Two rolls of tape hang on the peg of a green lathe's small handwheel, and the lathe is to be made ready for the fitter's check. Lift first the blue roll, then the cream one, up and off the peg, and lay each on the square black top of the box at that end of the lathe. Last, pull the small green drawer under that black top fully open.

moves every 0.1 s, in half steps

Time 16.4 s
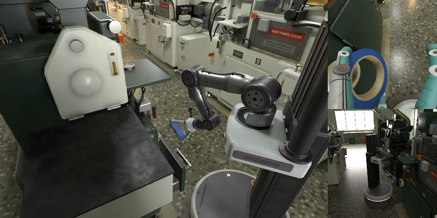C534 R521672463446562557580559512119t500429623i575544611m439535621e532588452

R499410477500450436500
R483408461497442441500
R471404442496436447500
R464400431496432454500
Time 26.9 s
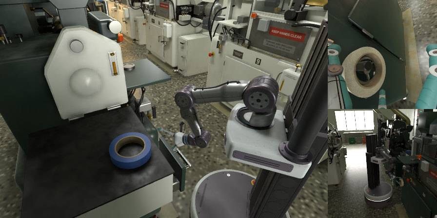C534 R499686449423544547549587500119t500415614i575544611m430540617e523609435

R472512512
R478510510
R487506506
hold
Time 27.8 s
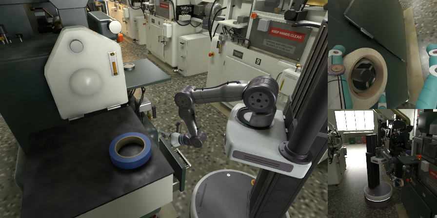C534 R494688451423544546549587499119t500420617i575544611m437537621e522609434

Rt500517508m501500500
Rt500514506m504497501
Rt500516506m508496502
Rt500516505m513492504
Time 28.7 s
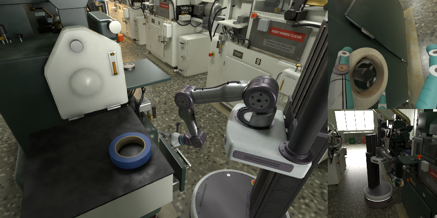C534 R494688450423544546549587499119t500430623i575544611m440535622e522609434

R504486505
R510472506500502500500
R529472514503506499500m504498502
R546482524505510499500m506496503
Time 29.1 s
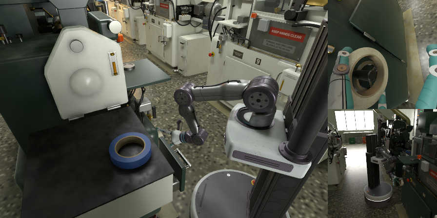C534 R497684452424544548549587499119t500431623i575544611m440535621e522606436

R556490527505512496500m510494504
R558494528505514496500m518489507
R552498525505512496500m519489507
R542500519504510498500
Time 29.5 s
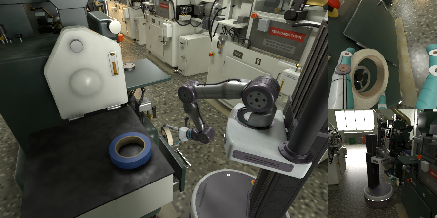C534 R507682457429544555551586498119t500434624i575544611m436537620e527607442

R525498512503506499500
hold
hold
hold
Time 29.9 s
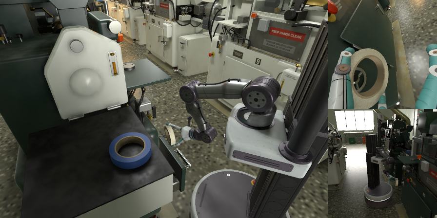C534 R511682459432544558552585497119t500434624i575544611m437536620e529607444

R516492509503500490500
R533482514507500479500
R545464519510494462500
R549448519512488447500
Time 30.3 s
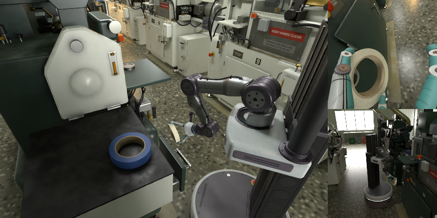C534 R517679461438551560565576502119t500434624i575544611m437536621e531601448

R539430508508474438500
R520420493504462433500
R499412474498450435500
R482410460495442440500
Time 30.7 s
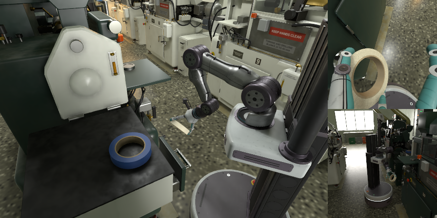C534 R522663460453574548588540526119t500434624i575544611m437536621e532569450

R468406443496436447500
R462402430496432454500
R462398421500432463500
R463398416502434471500
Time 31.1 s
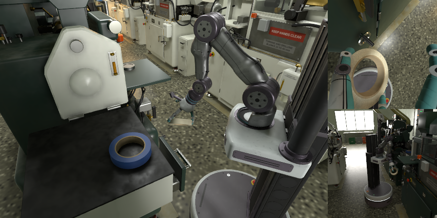C534 R515641444463589525571509570119t500434624i575544611m437536621e538536431

R466398414506436481500
R467398412509440489500
R467398412509444496500
R466398414511446501500
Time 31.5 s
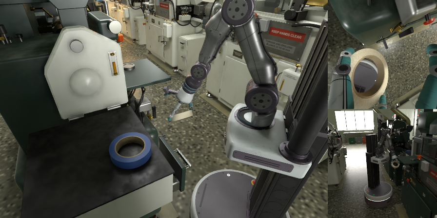C534 R509620427461591516536499593119t500434624i575544611m437536621e553518411

R465396416512448507500
R462396418514450512500
R456398420512454519500
R451400421511456520500
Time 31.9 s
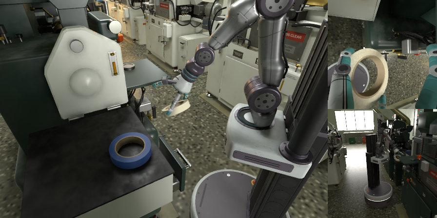C534 R502599411448585509502491600119t500434624i575544611m437536621e571512400

R442402421509460524500
R434408421508462526500
R426416421507466527500
R417426420506468529500
